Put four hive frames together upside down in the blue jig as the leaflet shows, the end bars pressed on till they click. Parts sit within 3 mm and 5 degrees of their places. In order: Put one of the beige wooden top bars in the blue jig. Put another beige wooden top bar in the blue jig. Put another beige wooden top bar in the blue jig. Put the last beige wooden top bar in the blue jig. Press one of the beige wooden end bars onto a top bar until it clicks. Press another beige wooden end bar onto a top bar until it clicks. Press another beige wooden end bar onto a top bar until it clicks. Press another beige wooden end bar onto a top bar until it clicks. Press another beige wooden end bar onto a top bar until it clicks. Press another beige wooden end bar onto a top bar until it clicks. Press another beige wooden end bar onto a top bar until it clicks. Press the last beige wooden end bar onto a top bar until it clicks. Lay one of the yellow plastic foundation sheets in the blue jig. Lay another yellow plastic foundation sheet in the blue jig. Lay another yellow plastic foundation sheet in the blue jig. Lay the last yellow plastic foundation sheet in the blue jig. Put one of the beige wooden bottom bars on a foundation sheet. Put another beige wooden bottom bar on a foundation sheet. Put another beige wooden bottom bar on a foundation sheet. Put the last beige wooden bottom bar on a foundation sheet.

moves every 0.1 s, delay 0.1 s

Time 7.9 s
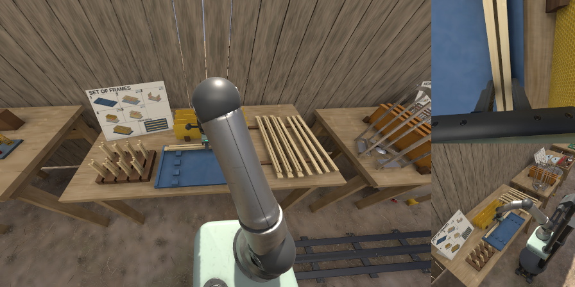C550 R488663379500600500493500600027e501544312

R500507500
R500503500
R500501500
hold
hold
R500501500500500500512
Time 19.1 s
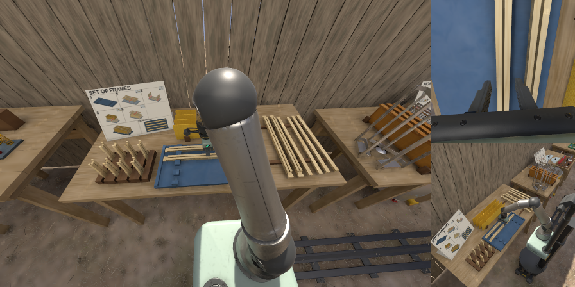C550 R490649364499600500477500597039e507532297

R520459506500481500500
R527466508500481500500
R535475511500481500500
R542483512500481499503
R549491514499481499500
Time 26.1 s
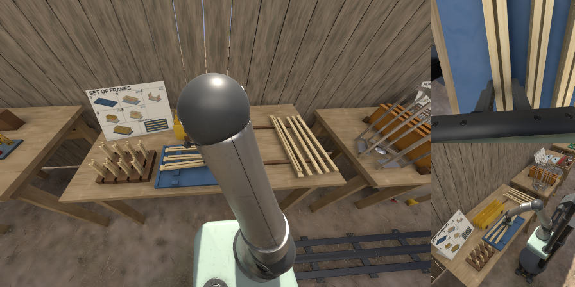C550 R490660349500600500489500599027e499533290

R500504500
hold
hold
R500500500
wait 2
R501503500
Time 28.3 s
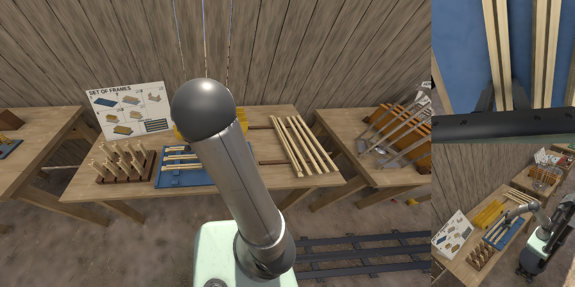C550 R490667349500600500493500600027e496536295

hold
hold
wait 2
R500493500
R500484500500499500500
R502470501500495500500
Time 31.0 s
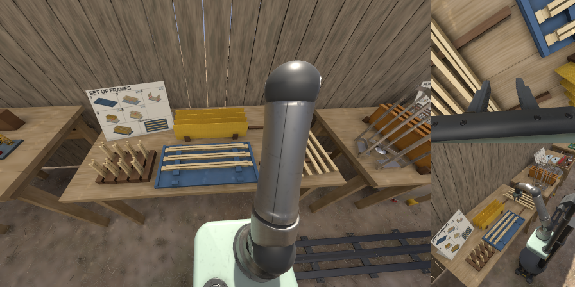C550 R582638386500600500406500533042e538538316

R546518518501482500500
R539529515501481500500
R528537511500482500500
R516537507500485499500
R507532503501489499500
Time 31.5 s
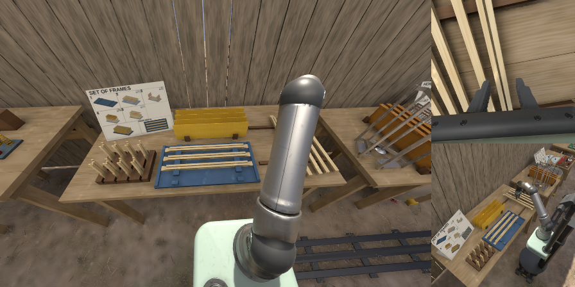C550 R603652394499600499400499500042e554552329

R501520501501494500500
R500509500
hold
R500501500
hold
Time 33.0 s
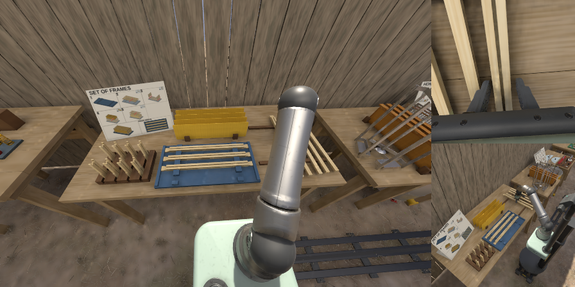C550 R604668395500600500400500493042e557560335

R500500500500500500460
R500500500500500500460
R500500500500500500460
hold
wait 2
R500494500
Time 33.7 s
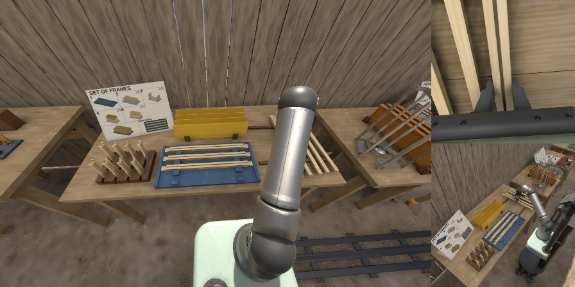C550 R604668395500600500400500493027e557560335

R499487500500502500500
R495483497500508500500
R488482494500513500500
R475483487500516500500
R463486481500518500500
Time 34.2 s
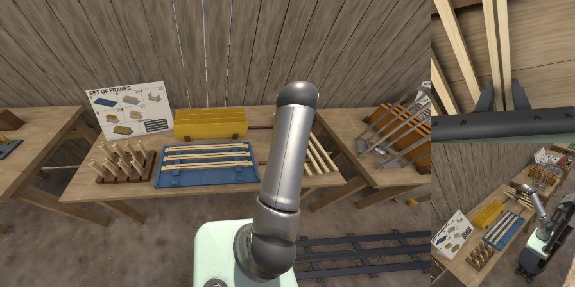C550 R600661393500600500400500507027e554556332

R455491476500517500500
R453496474499515500500
R451499474499516500500
R451499474499517500500
R451499474499518500500e468484479
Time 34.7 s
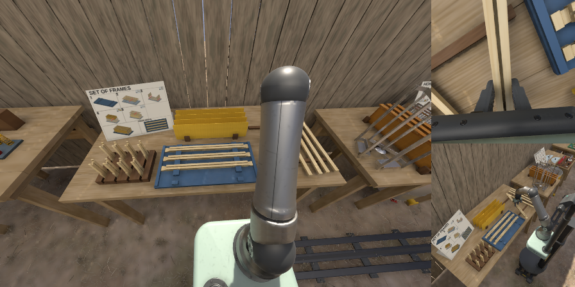C550 R572657378500600500409500542027e535540319

R451500474500518501500e470486478
R450500474500518501500
R451500474499518500500
R451500474499518500500
R450500474500517500500
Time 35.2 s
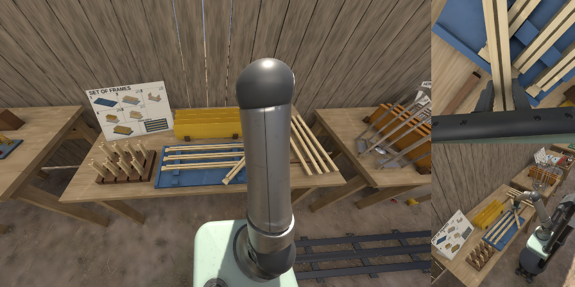C550 R545657363500600500429500571027e520533306

R451499474500517500500
R451500474499517500500
R451501474499518501500
R451500474500518501500
R453500475500518500500
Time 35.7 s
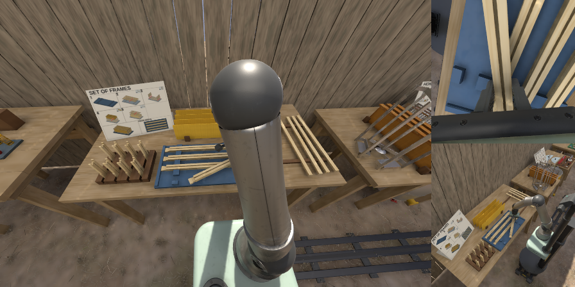C550 R518658348500600500457500590027e509529291

R454501475500519500500
R454501475500519500500e481500477
R455502476500517501500e480501478
R463506481500513501500e482504486
R476510487500509500500e486505494
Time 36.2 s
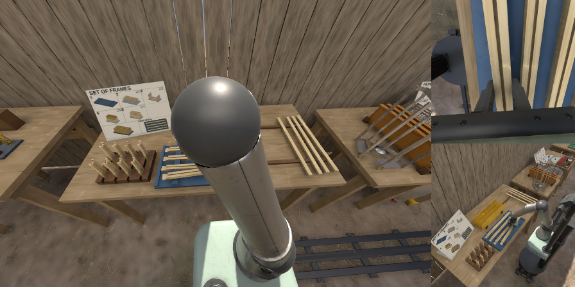C550 R494659335500600500488500599027e499530279

R488509494500505500500
R496505498
hold
hold
hold
R501503500
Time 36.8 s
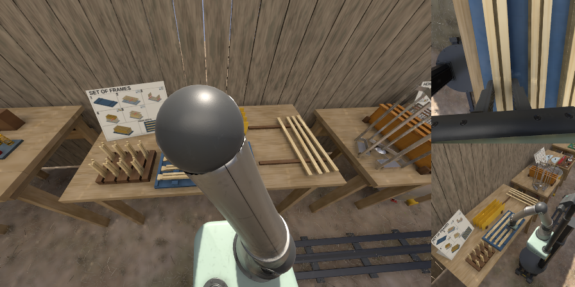C550 R491662334500600500493500600027e497531280

R502507500
R502509501
R501509500
R500508500
R500507500
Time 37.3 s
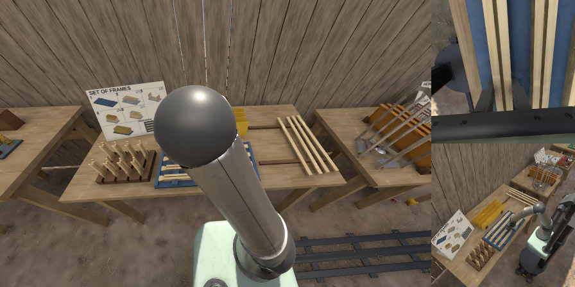C550 R492666334500600500493500600027e495533283

hold
hold
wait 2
R500501500500500500512
hold
hold
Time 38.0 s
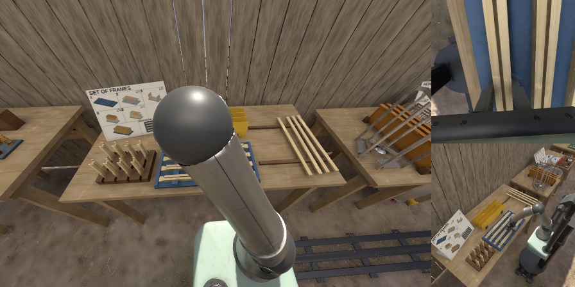C550 R492667334500600500493500600034e494533284

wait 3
R500499499
R500493499e499493499
R500484500e498485500
R500478501e500479499
R500475500e502478497
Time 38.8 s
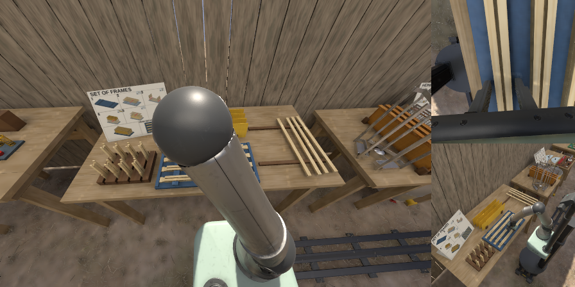C550 R492667334500600500493500600039e494533283

R500476500e502478497
R500479500e501479499
R500482500e499481501
R500481500e499480501
R500480500e499480501
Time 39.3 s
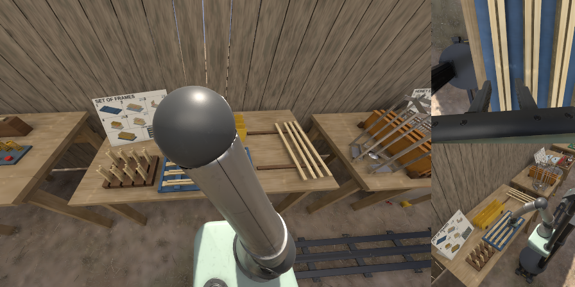C550 R492666334500600500493500600039e495531282

R500482500e498481502
R500488500e497485505
hold
hold
hold
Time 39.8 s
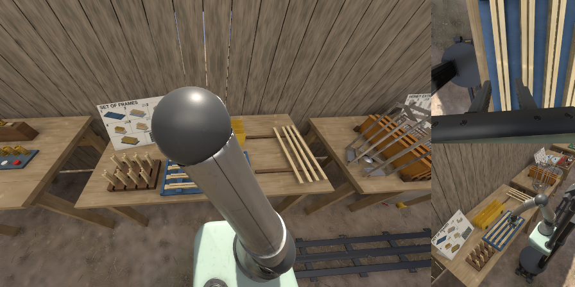C550 R492668334500600500493500600039e494534284

hold
hold
B500502500
B500512500
B500525500
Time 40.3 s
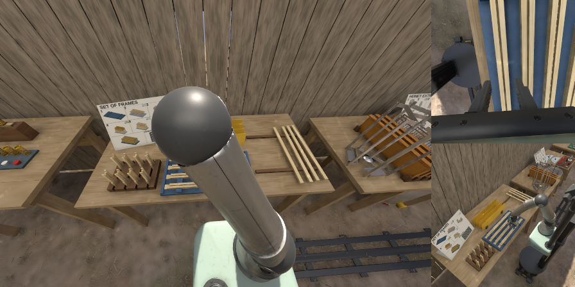C550 R491667334500600500493500600039e493533284

B500532500
B500528500
B500515500
R501500500
hold
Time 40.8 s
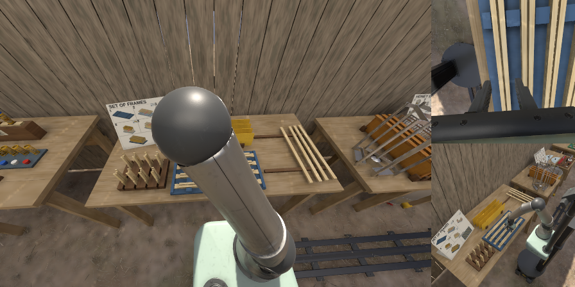C550 R492667334500600500493500600039e494533284

hold
hold
hold
R495497502
R487492505
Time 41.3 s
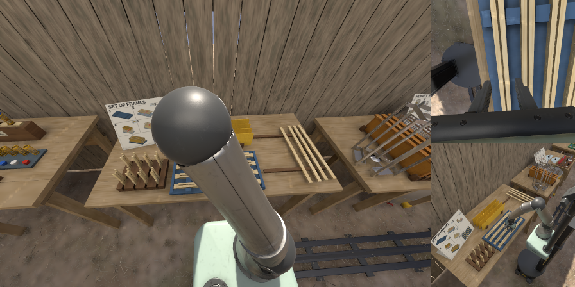C550 R491667334500600500493500600039e493533283

R476486510
R466481515
R458480518
R454480519
R451483520
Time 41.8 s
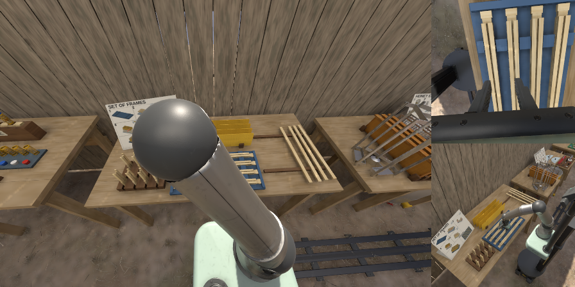C550 R474658341500600500493500600039e489535279

R450486521500500500503
R450490521
R449494521
R449497521
R449499521
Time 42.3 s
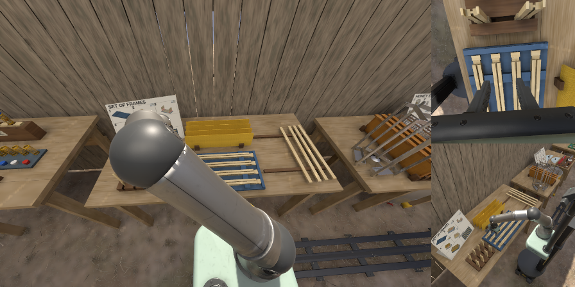C550 R446652352501600500493500600042e477544281

R449501521e475531514
R451504521e477533516
R461507517e482530515
R472509512
R485508506
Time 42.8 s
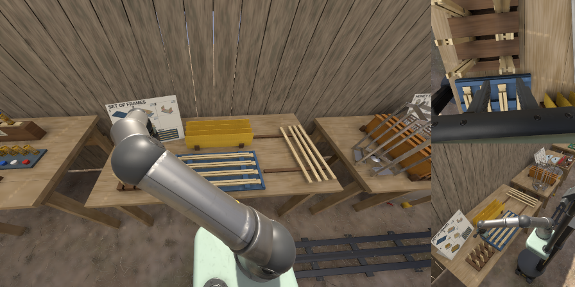C550 R421654363501600500493500600042e464561289

R495505502
hold
hold
hold
R501507501
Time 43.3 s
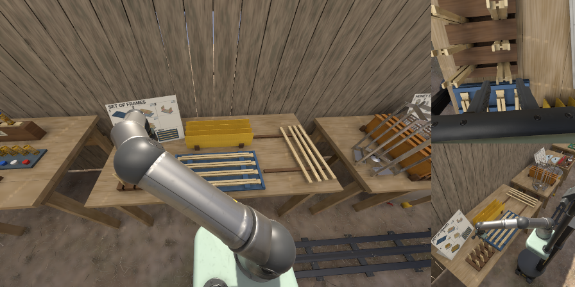C550 R419656363500600500493500600042e462565291

R501515501
R501523501
R500527501
R500525500
R500518500
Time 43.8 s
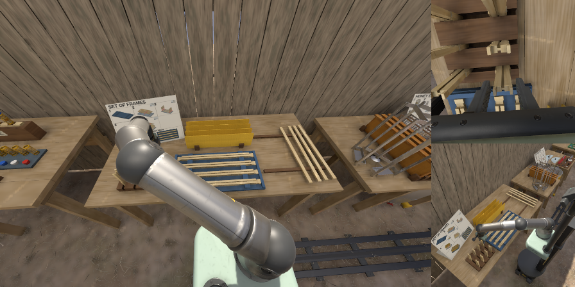C550 R419667364500600500493500600042e461569293

R500509500
R500502500
hold
R500500500500500500460
R500500500500500500460
R500500500500500500466
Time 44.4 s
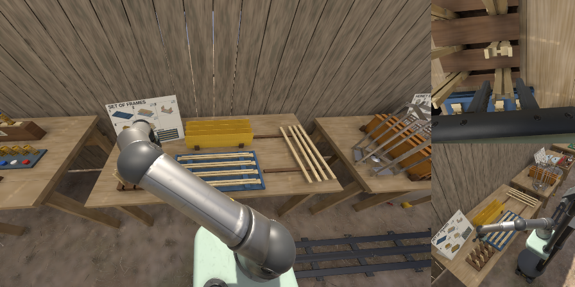C550 R419670364500600500493500600028e460571294

hold
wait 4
R500493500
R501484500
R502470501
R505460504
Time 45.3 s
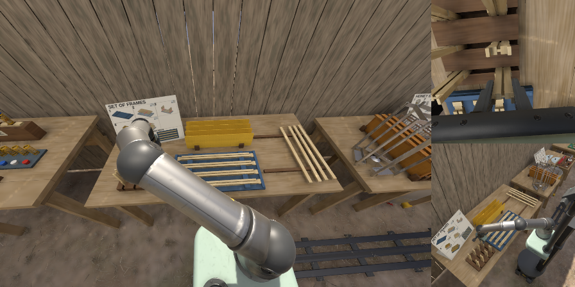C550 R419665364500600500493500600029e461567293

R519464514
R534477523
R545490524
R551496518e516485508
R554499512e516484504
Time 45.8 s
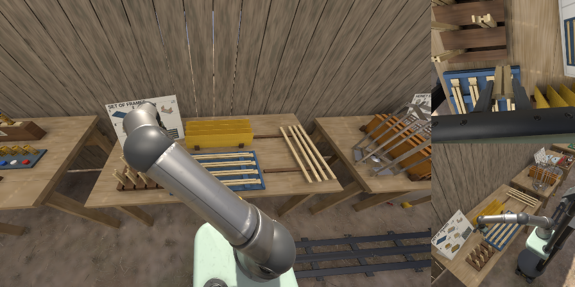C550 R433652372500600500493500600029e468560296

R555500508
R555500506
R556500505
R556500504
R556500503
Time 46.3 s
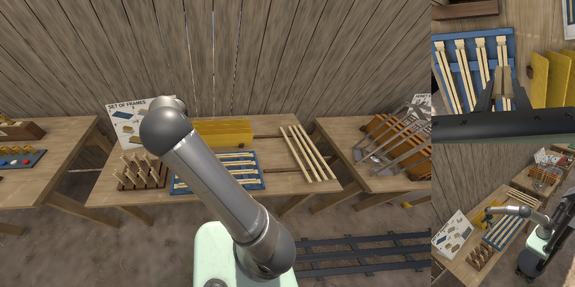C550 R466652377500600500493500600029e482548299

R555500503
R556500504e519491508
R556499504e519493509
R556500504e521493510
R556500504e522494512
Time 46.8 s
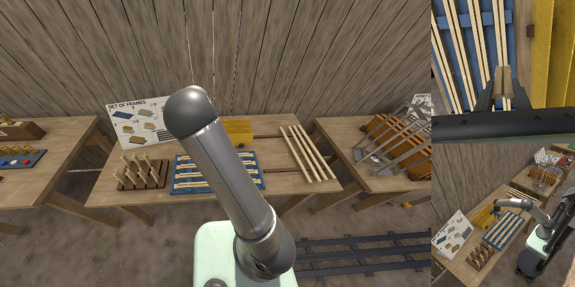C550 R494652379500600500493500600029e491544303

R555500504e521496512
R555500504
R556501504
R556502504
R555505504
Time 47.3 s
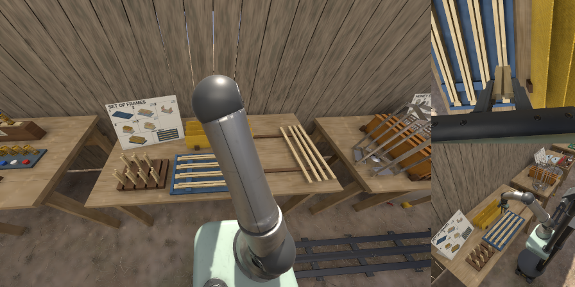C550 R525652382500600500493500600029e503542310

R554509504
R551514504
R539518502
R525519501
R512514501
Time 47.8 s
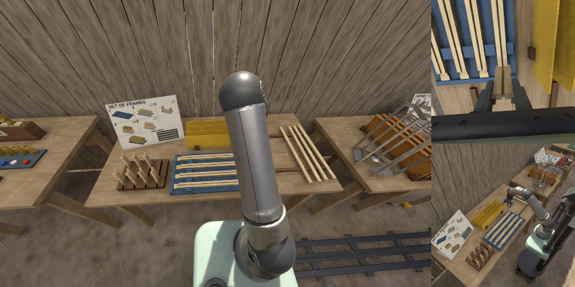C550 R552658384500600500493500600029e516545321

R504507501
R500502500
hold
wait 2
R500501499
R501503499
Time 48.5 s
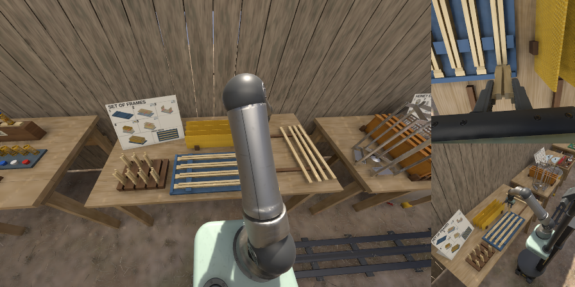C550 R556662384500600500493500600029e517547324

R501504499
R500505499
R500506499
R500506500
R500505501
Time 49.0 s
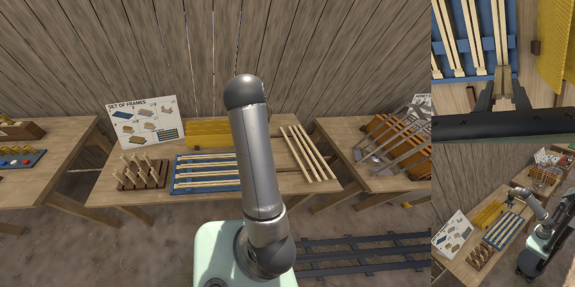C550 R556664383500600500493500600029e518548325

R500505500
R500505500
R500506500e497504503
R500506500
R500506500
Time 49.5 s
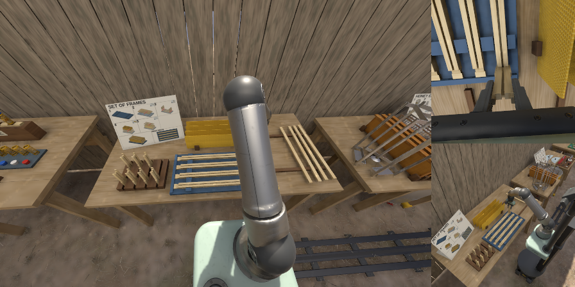C550 R556667384500600500493500600029e517550326

R500507500
R500508500
hold
hold
R500504500
R500501500500500500513
